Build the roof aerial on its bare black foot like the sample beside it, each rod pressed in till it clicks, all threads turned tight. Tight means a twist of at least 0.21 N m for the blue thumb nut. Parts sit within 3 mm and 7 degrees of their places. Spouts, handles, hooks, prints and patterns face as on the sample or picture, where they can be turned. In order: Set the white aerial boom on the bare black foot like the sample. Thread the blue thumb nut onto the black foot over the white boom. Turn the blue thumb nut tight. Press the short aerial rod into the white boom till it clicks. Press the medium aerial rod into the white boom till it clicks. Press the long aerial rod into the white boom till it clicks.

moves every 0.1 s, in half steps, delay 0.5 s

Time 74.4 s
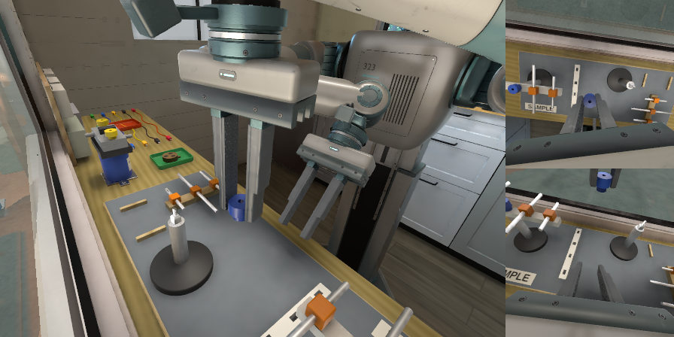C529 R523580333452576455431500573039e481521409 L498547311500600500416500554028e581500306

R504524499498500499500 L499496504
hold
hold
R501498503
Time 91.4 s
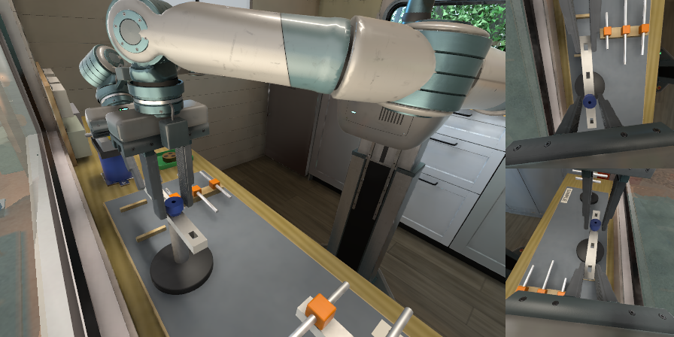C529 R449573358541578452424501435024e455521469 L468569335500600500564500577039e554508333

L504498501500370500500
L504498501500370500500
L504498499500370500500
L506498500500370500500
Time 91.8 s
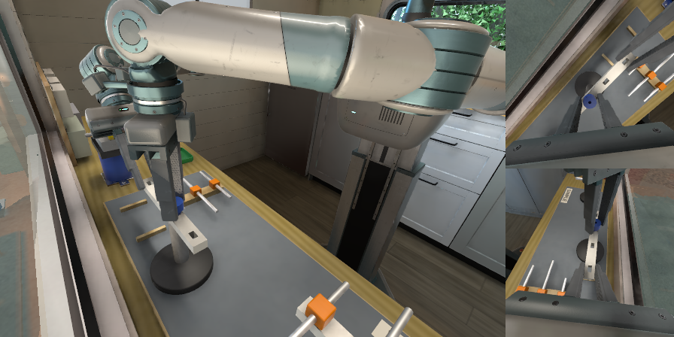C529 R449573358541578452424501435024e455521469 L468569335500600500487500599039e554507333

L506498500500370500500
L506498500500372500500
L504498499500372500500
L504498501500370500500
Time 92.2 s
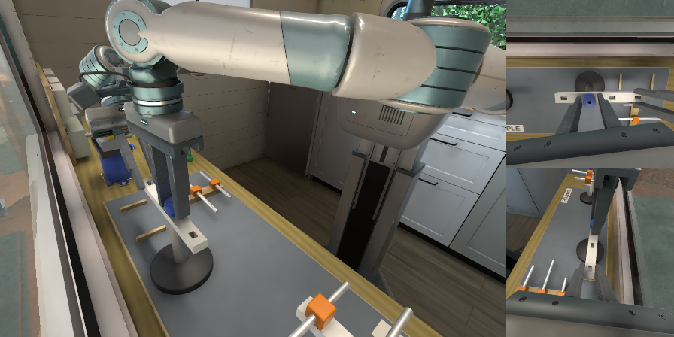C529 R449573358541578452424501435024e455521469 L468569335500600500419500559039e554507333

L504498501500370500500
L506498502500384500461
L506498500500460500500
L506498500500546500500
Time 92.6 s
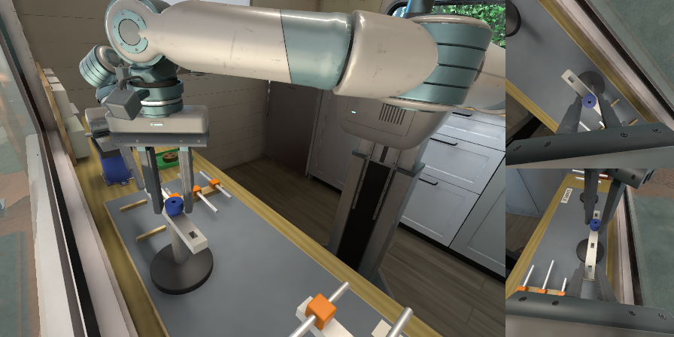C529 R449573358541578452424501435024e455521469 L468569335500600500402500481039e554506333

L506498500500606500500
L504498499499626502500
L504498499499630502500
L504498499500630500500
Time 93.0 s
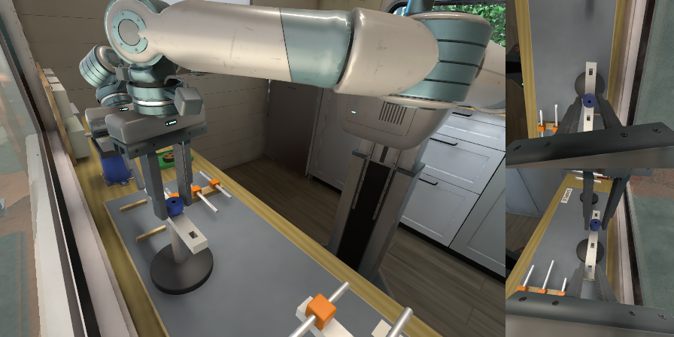C529 R449573358541578452424501435024e455521469 L468569335500600500445501417028e554506333

L504498499500630500500
L504498499499630502500
L503498499499630502500
L503498499500630500500
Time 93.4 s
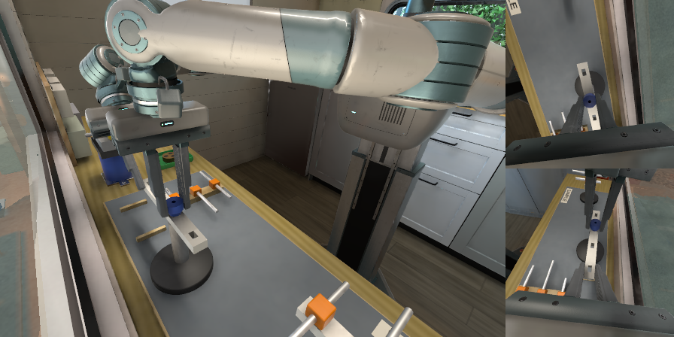C529 R449573358541578452424501435024e455521469 L468569335500600500414500449028e554506333

L503498499500630500500
L503498499502630501500
L502498501502630501500
L502498501502630501500
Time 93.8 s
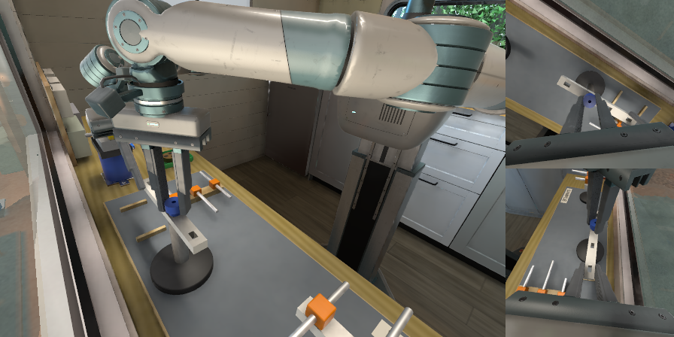C529 R449573358541578452424501436024e455521469 L469569335500600500404500528028e554507333

L502498501502630501500
L501498503502630501500
L501498503502630501500
L503498503502630501500
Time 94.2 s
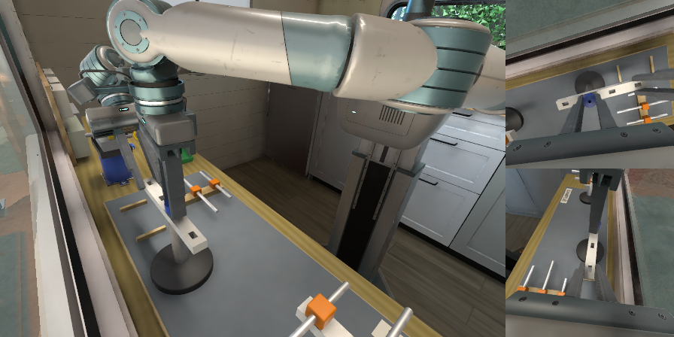C529 R450573358541578452423501436024e455521469 L469569335501600500455500589028e554507333

L503498503502630501500
L503498503500622500500
L503498503501584498500
L503498503501542498500
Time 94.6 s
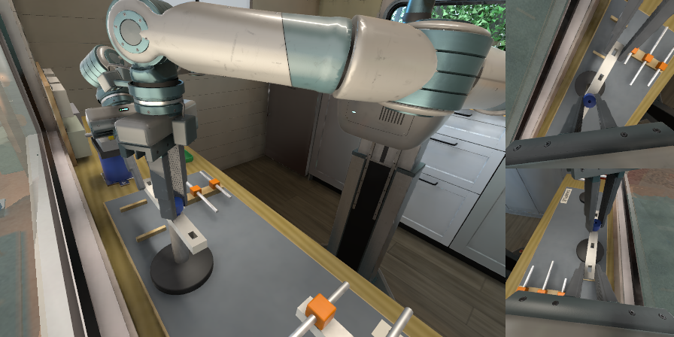C529 R449573358541577452423501436024e455521469 L469569335500600500534500594028e554508333

hold
hold
hold
L503498503500454500511
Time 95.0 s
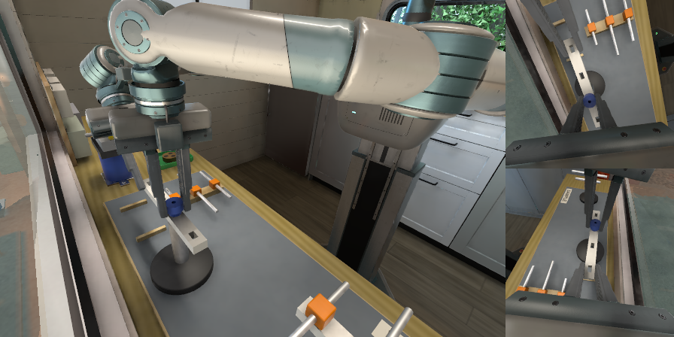C529 R450573358541577452424501436024e455521469 L469570335499600500591501541028e555508332

L503498505500408500500
L503498503501378498500
L506496502502372501500
L506496500500370500500
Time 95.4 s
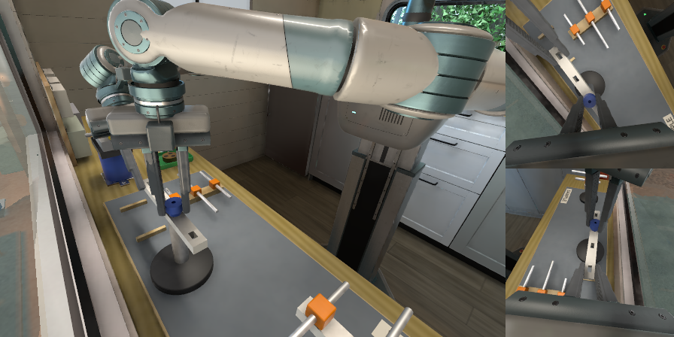C529 R450573358541577452424501436024e455521469 L469570335500600500597500523028e554508332

L507498498500370500500
L504498499500370500500
L504498501499370502500
L504498501499370502500
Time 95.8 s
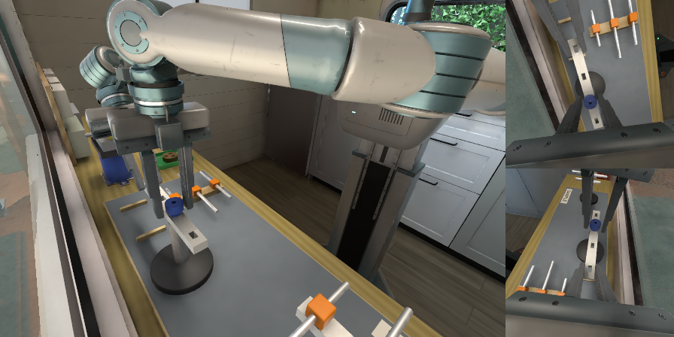C529 R450573358542577452424501435024e455521469 L468570335500600500578500563039e554508333

L506498500500372500500
L506498500500372500500
L506498500500370500500
L504498501500370500500
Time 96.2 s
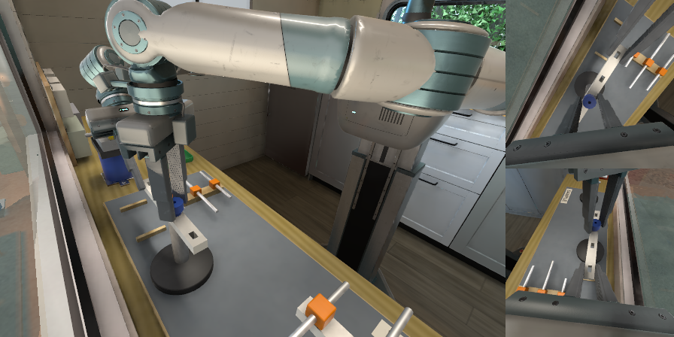C529 R450573358541577452424501435024e455521469 L468570335500600500508500600039e554508333

L504498499500370500500
L504498501500370500500
L506498500500370500500
L506498500500370500500
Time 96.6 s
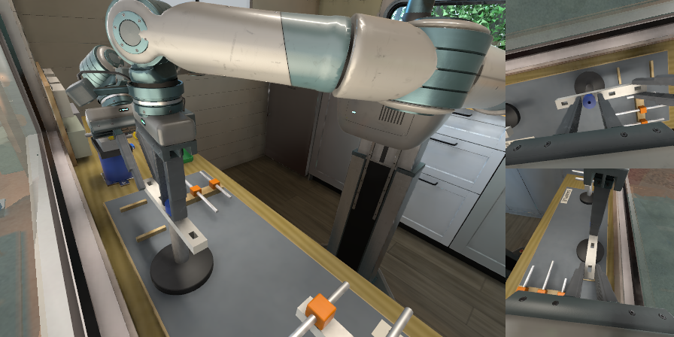C529 R450573358541577452424501435024e455521469 L468570335500600500433500574039e554507333

L506498500500370500500
L504498501500372500500
L504498501500386500461
L504498499500462500500
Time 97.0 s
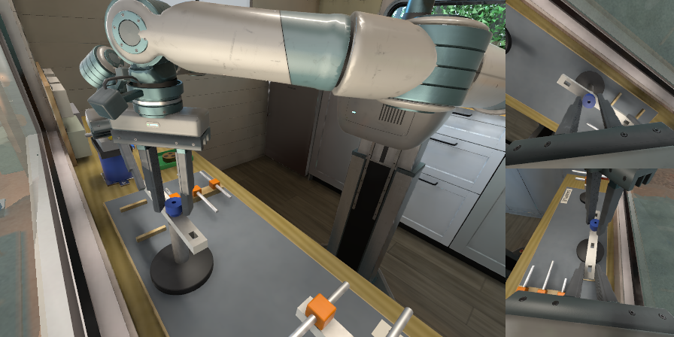C529 R450573358541577452424501435024e455521469 L468570335500600500400500502039e554507333

L506498500500546500500
L506498500500606500500
L506498500500626500500
L504498499500630500500
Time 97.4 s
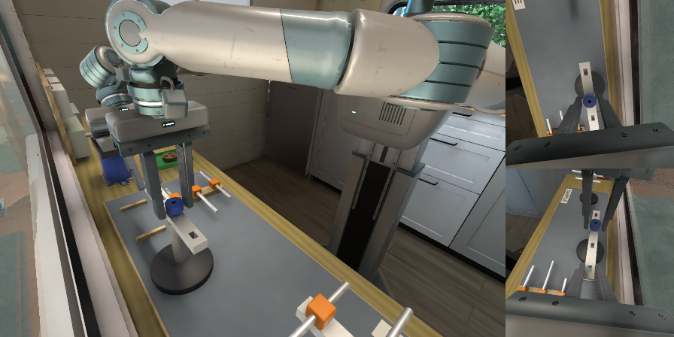C529 R450573358541577452424501435024e455521469 L468570335500600500430500428039e554506333

L504498499500630500500
L504498499499630502500
L503498499499630502500
L503498499500632500500
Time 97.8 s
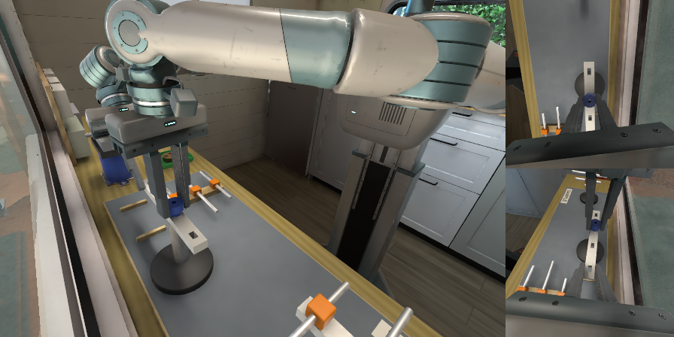C529 R450573358541577452424501435024e455521469 L468570335500600500426500433028e554506333

L503498499500632500500
L503498499501630503500
L502498501502630501500
L502498501500630500500
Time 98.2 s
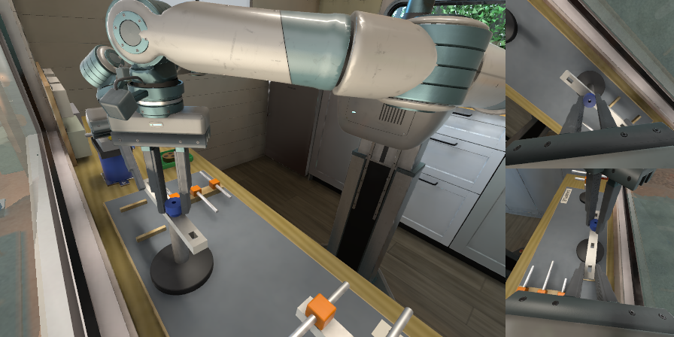C529 R450573358541577452423501436024e455521469 L469570335501600500400501498028e554507333

L499498502500630500500
L501498503502630501500
L501498503502632501500
L501498503502632501500
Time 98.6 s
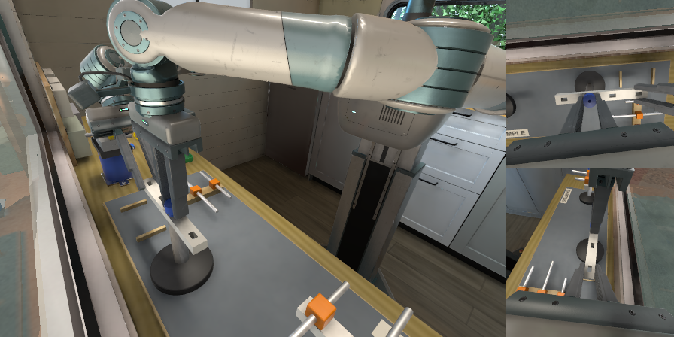C529 R450573357541577452423501436024e455521469 L469570335500600500439500579028e554507333

L501498504502630501500
L501498504500630500500
L503498505500630500500
L503498505502632501500
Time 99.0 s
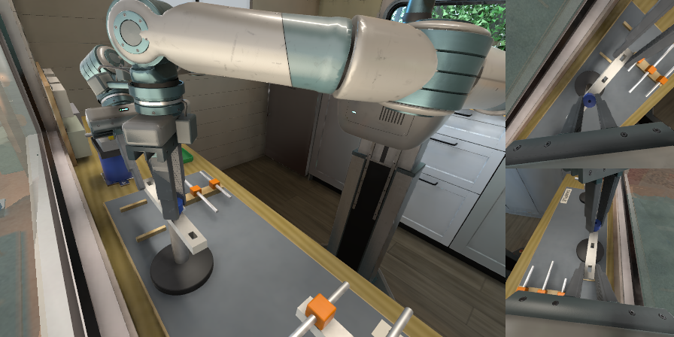C529 R449573357541577452423501436024e455521469 L469570335501600500515500599028e554508333

L503498505502632501500
L502498507500632500500
L502498507500630500500
L504498508500630500500
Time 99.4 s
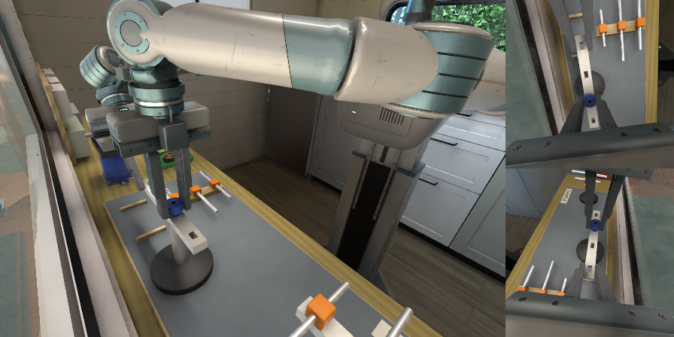C529 R450573357541577452424501436024e455521469 L469570335500600500583500556028e554508332

L504498506500630500500
L504498506500632500500
L504498506501624498500
L505498504500586500500
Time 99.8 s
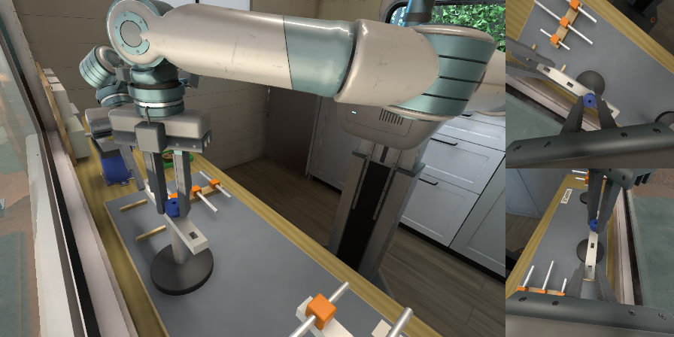C529 R450573357542577452424501435024e455521469 L468570334500600500597500477028e555509332

L505498504500542500500
hold
hold
hold
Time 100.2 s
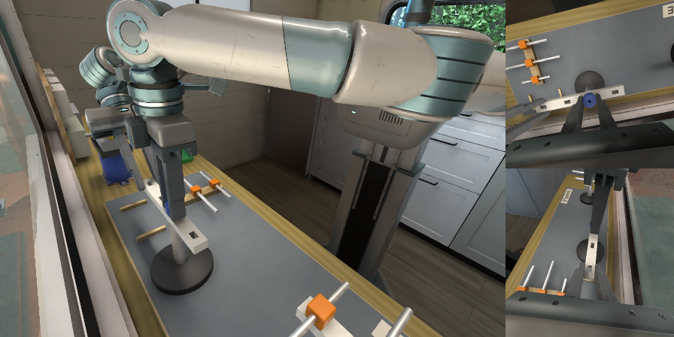C529 R450573357542577452424501435024e455521469 L468570335500600500550500413028e554509332

L505498504500454500511
L505498504500408500500
L506498502500376500500
L506498500500370500500
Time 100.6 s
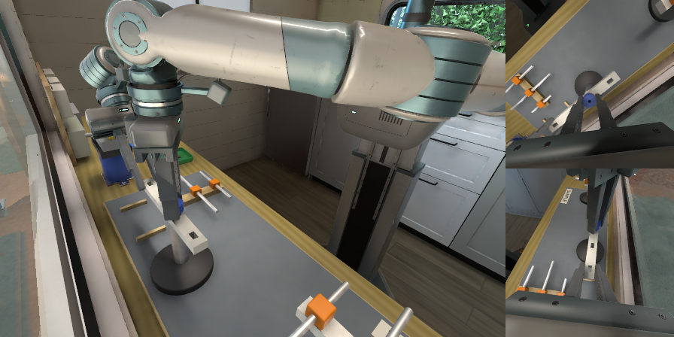C529 R450573357542577452424501435024e455521469 L468570335500600500514500401028e554509332

L506498500500370500500
L504498499500370500500
L504498501500370500500
L504496501500370500500
